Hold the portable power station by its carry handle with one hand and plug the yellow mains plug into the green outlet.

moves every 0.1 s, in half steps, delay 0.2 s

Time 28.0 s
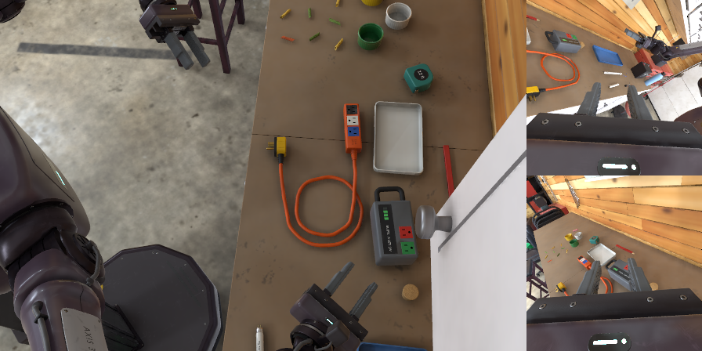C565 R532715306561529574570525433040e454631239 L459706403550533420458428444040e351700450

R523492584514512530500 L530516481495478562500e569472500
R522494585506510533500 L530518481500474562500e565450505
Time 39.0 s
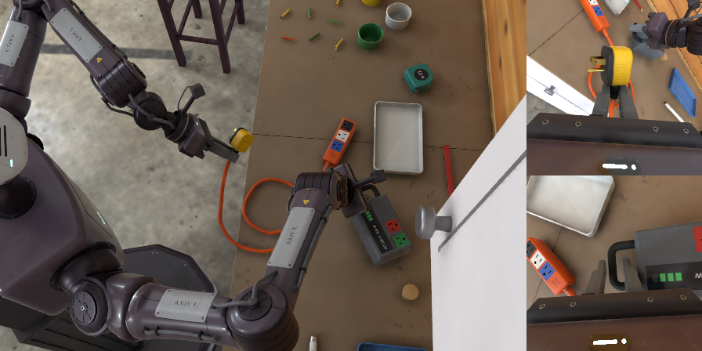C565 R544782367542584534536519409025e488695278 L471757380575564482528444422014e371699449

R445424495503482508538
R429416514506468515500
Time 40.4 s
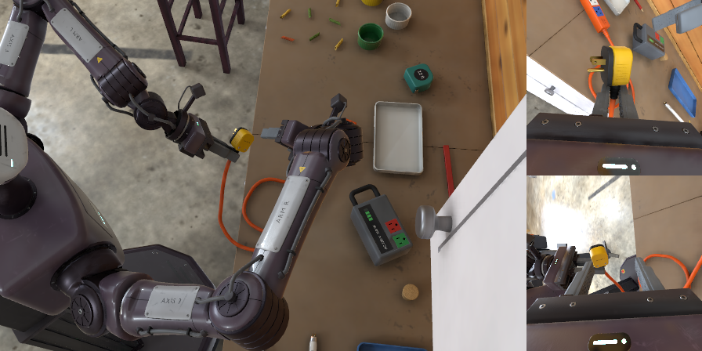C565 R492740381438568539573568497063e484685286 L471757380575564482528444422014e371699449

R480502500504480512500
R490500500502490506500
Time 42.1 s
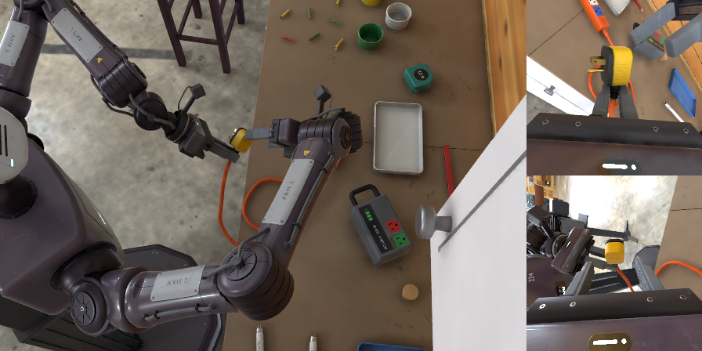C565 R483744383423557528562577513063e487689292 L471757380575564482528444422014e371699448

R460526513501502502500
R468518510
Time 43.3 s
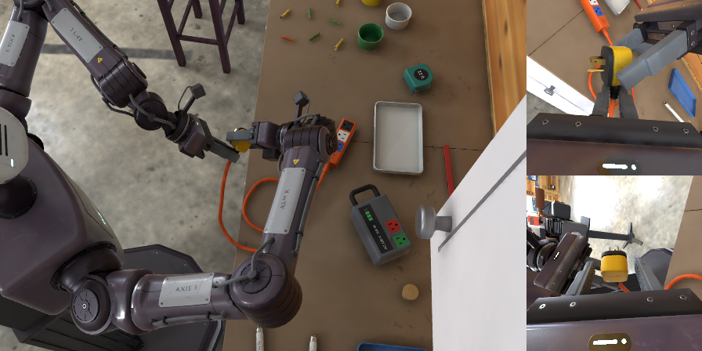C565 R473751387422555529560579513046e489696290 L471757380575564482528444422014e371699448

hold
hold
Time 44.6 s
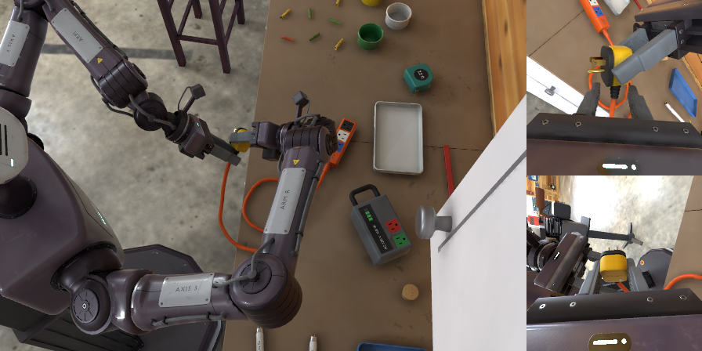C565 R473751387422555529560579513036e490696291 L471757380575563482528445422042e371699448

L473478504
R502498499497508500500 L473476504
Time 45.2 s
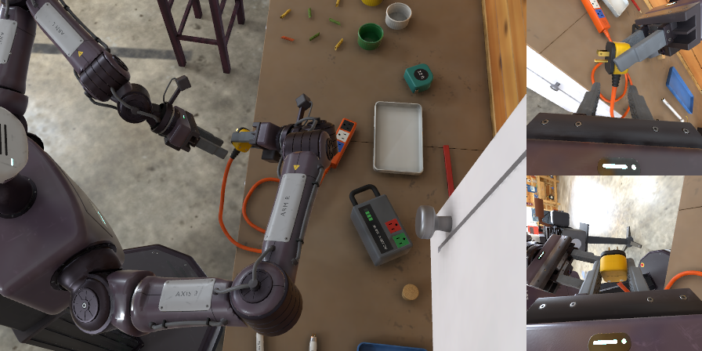C565 R475751387427556538561579501036e489697284 L464750382575563482528445422042e363696450

R528488495484564499500e478488432 L483476500502500499500
R529490496483568500500e477490440 L486474498502498499500
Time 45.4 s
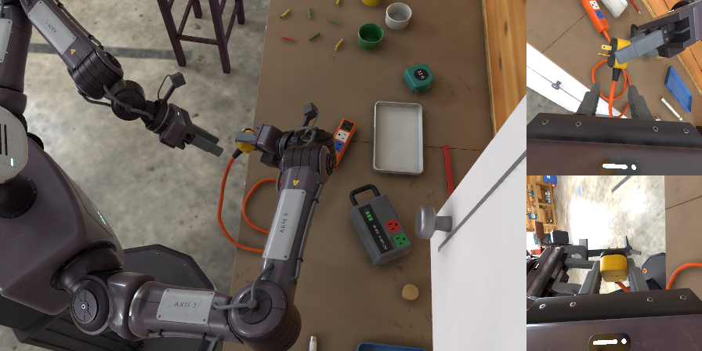C565 R478750386436559549560578485036e488696276 L462748382575563482528445422042e361695450

R531490495483570500500 L489474495502498499500
R531490492483568500500 L493474493503498498500
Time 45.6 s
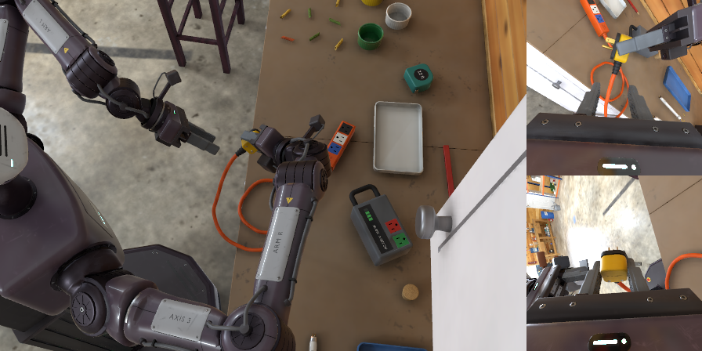C565 R482749386451562560554577465036e485695269 L460745381576563483528445421042e360694450

R531490492481568501500 L496472491503498498500
R531490492481568501500 L499472488503498498500e508474487
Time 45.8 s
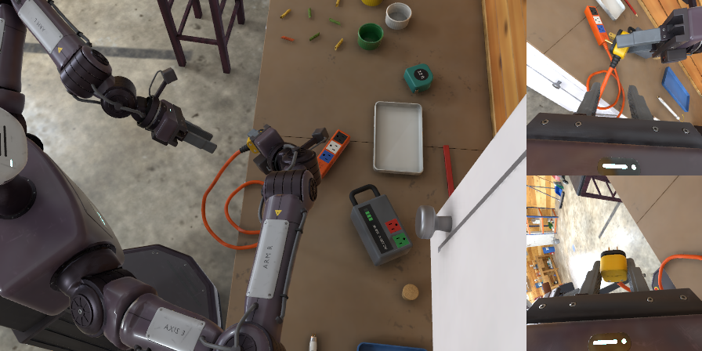C565 R486749385467566567543574448036e483695263 L460742381576563484528446421042e360692449

R530490494484568502500 L501472487505496497500
R531490492486566505500 L502470486504496495500
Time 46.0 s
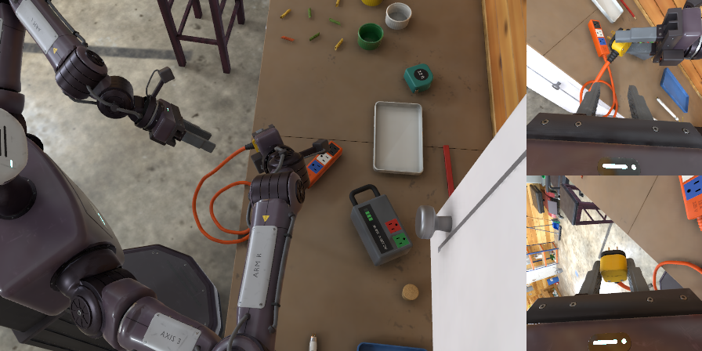C565 R489748384485571569526570433036e482694261 L460739379577562486529447420042e360689447

R535488490489566508500 L502470486504498495500
R536486489495564513500e500484517 L502470486503498498500
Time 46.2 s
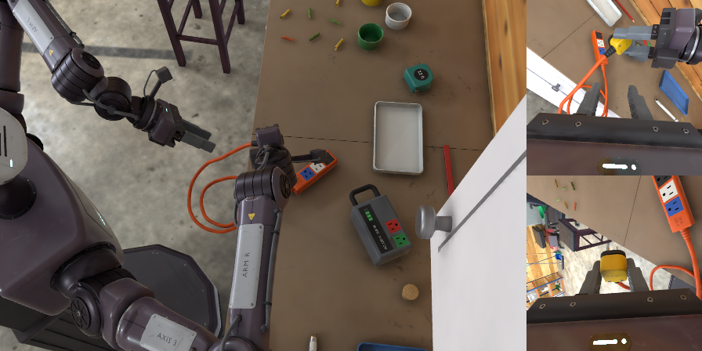C565 R493747383501575567507566426036e481691262 L460736378578561488529447420042e362686445

R535486487503562518500 L504470485503498498500
R540484484509562523500 L502472486505496497500
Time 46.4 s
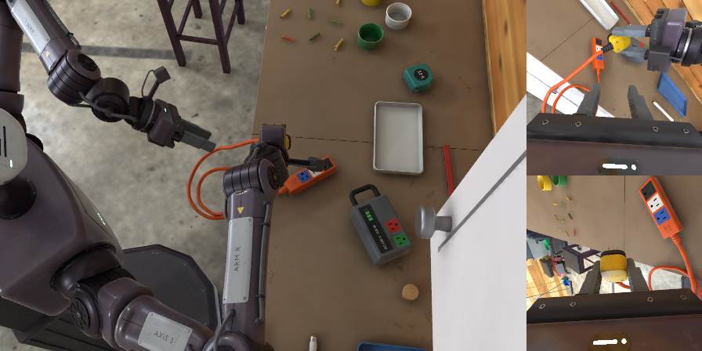C565 R498746382514576563486565425036e480689263 L461733376579561489529448420042e363684444

R543482481517560527500 L502474486505496497500
R543480481522558531500 L501478487503498498500
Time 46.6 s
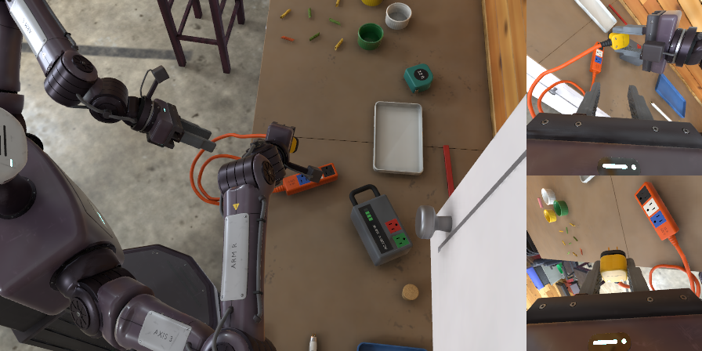C565 R502744380523576561464565433036e480689263 L462730375580560491529449419042e365681442

R545480480525558531500 L500482490
R546480482525558531500 L499488496502498499500
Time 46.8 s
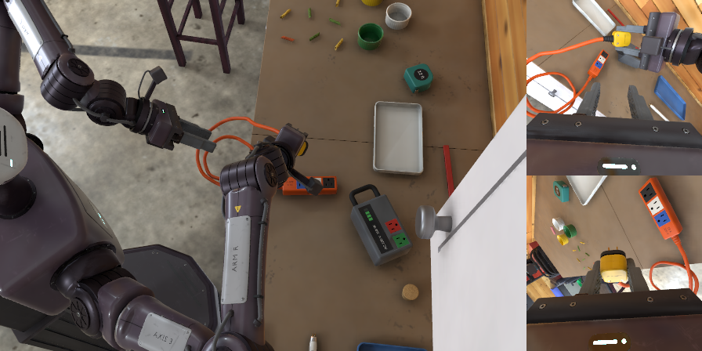C565 R508742378528574561443564449036e480691261 L462727374580559493530450419042e366679440

R546480482525558531500e504516492 L497492500
R543480481528558532500 L499496498500500497500
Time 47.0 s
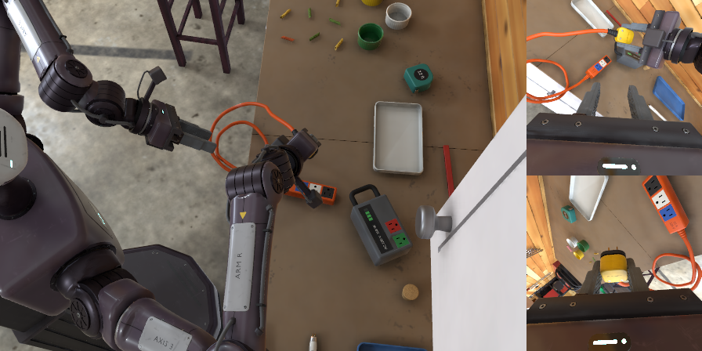C565 R513740376533572561426560470036e480692260 L463726373580559494530450419042e367678439

R545480480528558532500 L503502498
R545480480526556530500 L513510498
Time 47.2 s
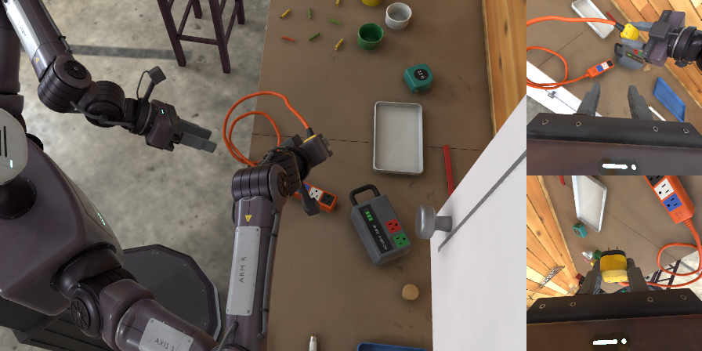C565 R518739374538570560415552493036e480694259 L463726373581558494530450419042e367678439

R545482480526556530500 L525516497502498499500
R545484477526556530500 L538526495503498498500
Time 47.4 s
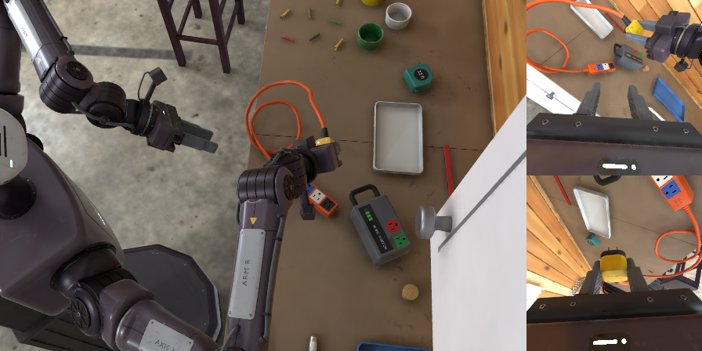C565 R524737372543569558411542517036e480694258 L464727373581558494530450418042e369678438

R543488474524554527500 L550534491503498498500e550506484
R541494468520550525500 L557540491503498498500e557510479
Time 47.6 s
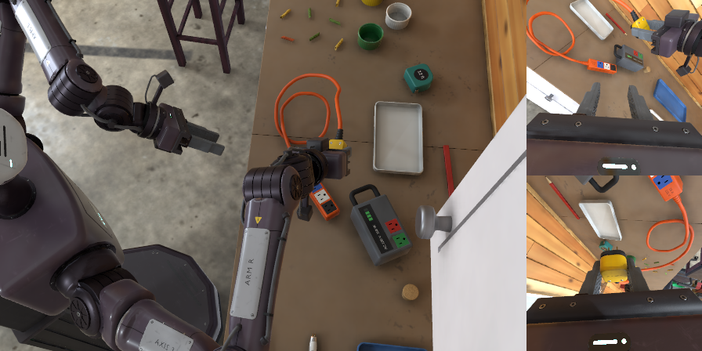C565 R529735369547569555413528539036e480694259 L469730372581558495530451418042e373678437

R539502462515546521500 L565544491502498496500e561518479
R537512456511542519500 L567544491502498496500
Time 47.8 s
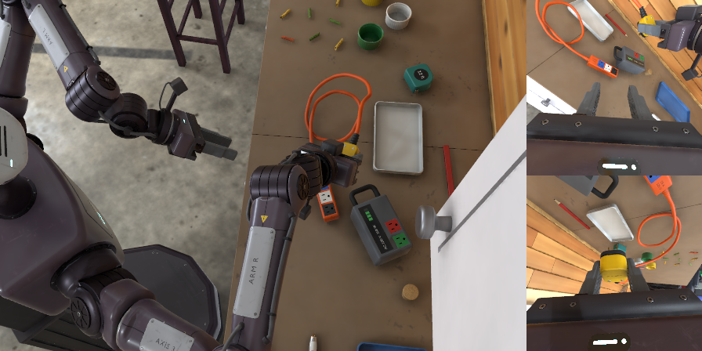C565 R535735366551570550420517557036e481694259 L476734371582558497530452418042e380679434

R536520450508538514500 L567546491505498497500
R534526444504534512500e505516497 L569546490504496495500
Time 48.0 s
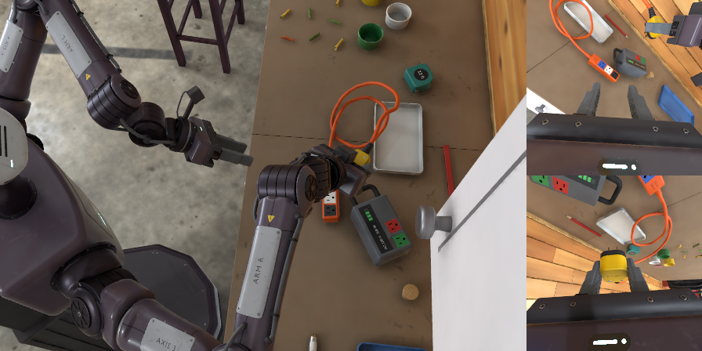C565 R539737361553572544429508570036e481694260 L484740370582557498531452418042e386681432

R535532438501530512500 L568546488504496495500
R535534438500528510500 L568544488502498496489
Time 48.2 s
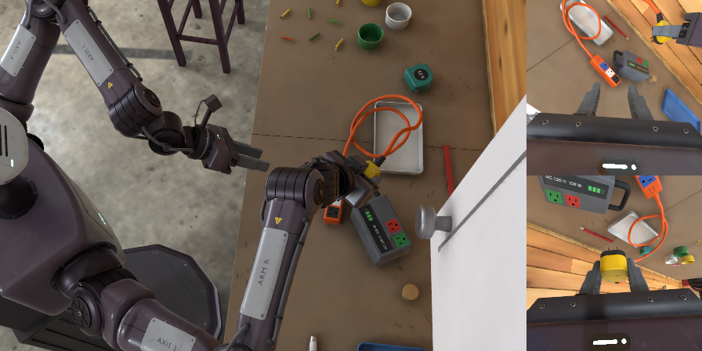C565 R543740355555575538439504579036e481695259 L492745369583556500531453417042e393684428

R530532442499526508500 L569544490502498496500
R526528450499524506500 L567544491504498495500
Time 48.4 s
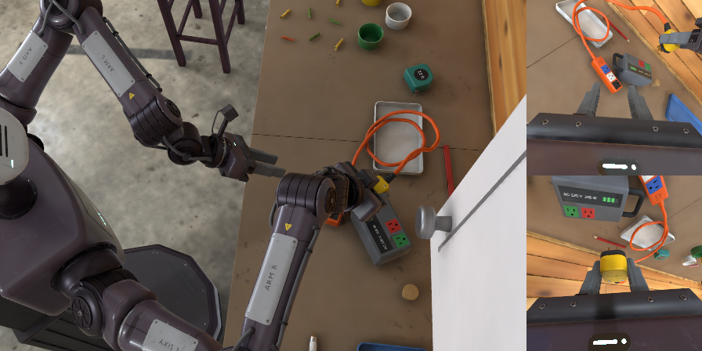C565 R548744348555577532448502585036e481697258 L500750368584555501531454417042e399688425

R521522458499520506500 L563542492505498497500
R516518464499516506500 L556536492503498498500e540528459
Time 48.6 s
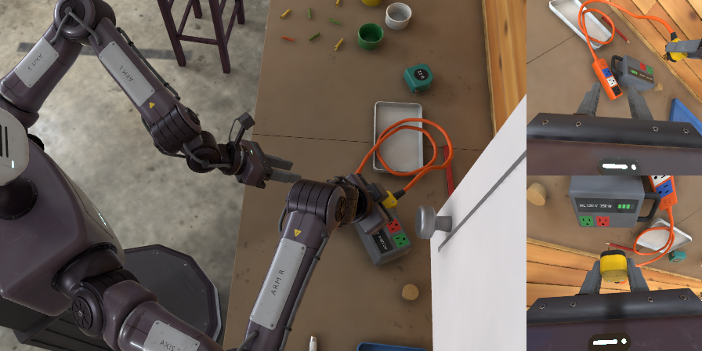C565 R551748342555579526456501590036e481697258 L508756367584554503532455416042e405692421

R510512473500512503500 L547530494e532524465
R504504485500508500500 L535522494500498497500
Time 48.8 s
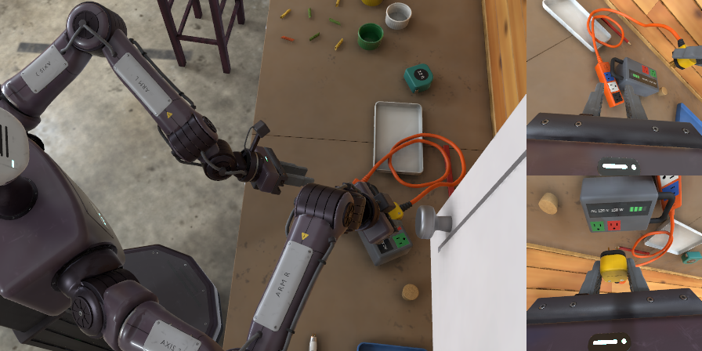C565 R554750338555581522462501592036e481698258 L515760366585553505532456416031e409695416

R499498496 L525516497
L513508498500500497500
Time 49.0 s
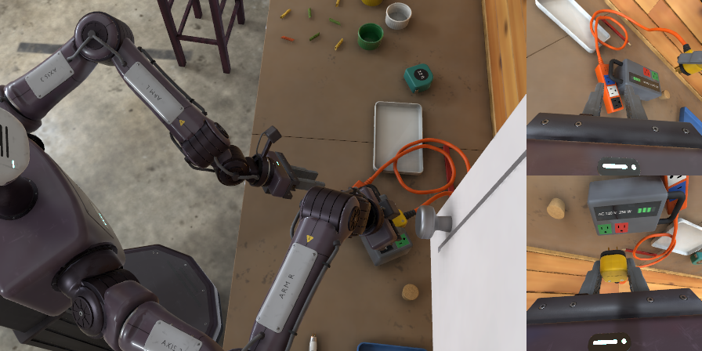C565 R555751336555581520465501594036e481698258 L520763365585553505532456416031e412697413

hold
L497498500
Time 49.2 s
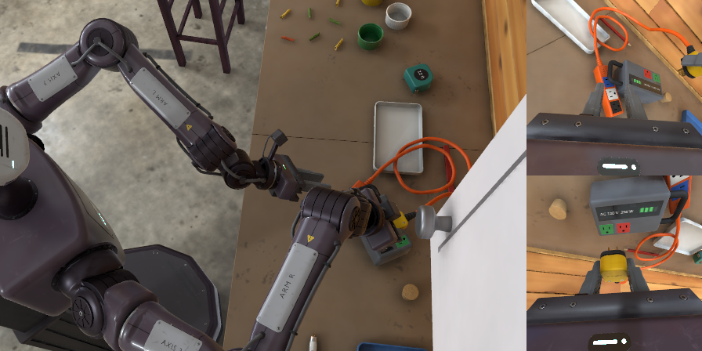C565 R555751336555581519465501594036e481698258 L522764365585552506532456416031e413698412

hold
R497496500503500498500 L497498500
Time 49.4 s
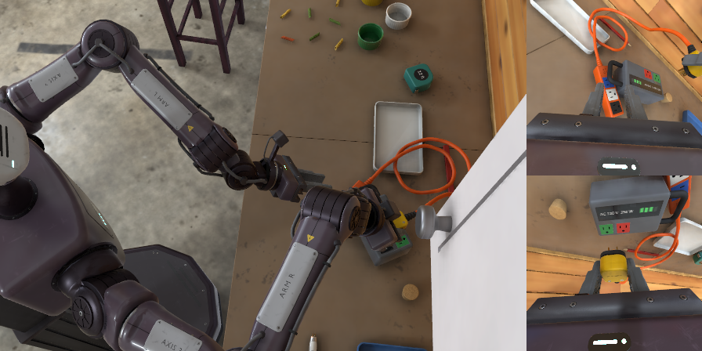C565 R555751336555581519465501594036e481698258 L522764365585552506532456416031e413698412

hold
hold
Le503516505
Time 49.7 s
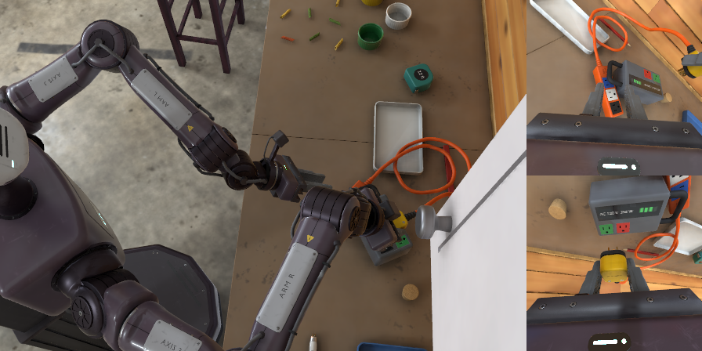C565 R555751336555581520465501594036e481698257 L522765365585552505532456416031e413698412

Le503546522
Le503572532
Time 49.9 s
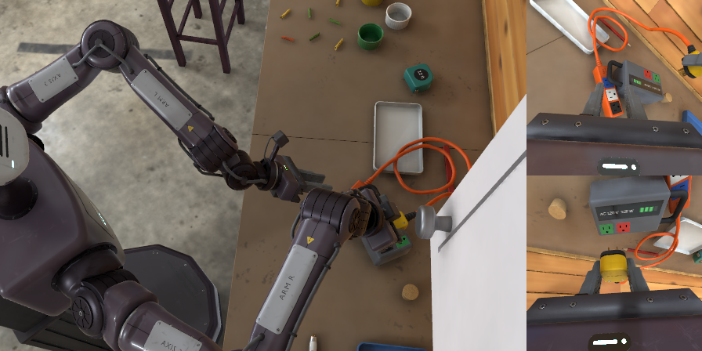C565 R555751336555581520465501594036e481698257 L522765365585552505532456416031e413699413

Le504582529
Le501578522
